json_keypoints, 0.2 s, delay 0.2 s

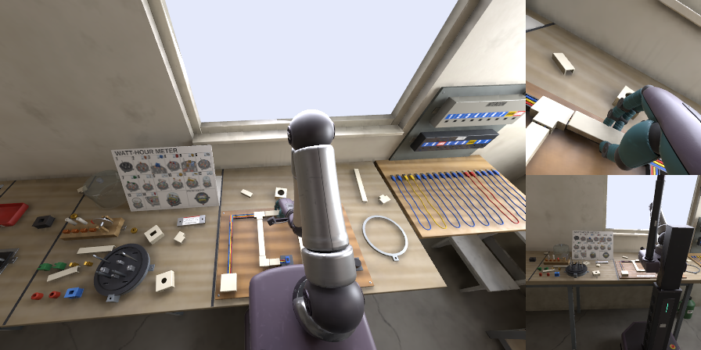R 434 48 889, 19 21 -96, 98 -1 19, 18, tips 15 29 125, 24 62 126, 6 63 125, -10 43 56, -22 42 51. Base. Head -4 51. Camera 19 149 1673, 63 -4 -77, -7 -100 0
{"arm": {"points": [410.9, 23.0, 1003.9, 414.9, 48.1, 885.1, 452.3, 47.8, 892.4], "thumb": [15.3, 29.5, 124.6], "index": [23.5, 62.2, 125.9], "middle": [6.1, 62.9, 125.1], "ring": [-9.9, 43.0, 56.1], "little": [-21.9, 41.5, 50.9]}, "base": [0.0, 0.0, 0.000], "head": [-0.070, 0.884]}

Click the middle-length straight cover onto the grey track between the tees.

{"arm": {"points": [429.7, 22.8, 1001.1, 425.5, 47.6, 883.2, 448.6, 47.5, 884.6], "thumb": [17.8, 52.4, 116.6], "index": [21.4, 48.3, 121.0], "middle": [6.2, 53.5, 120.4], "ring": [-10.0, 43.3, 56.0], "little": [-21.5, 41.5, 50.8]}}
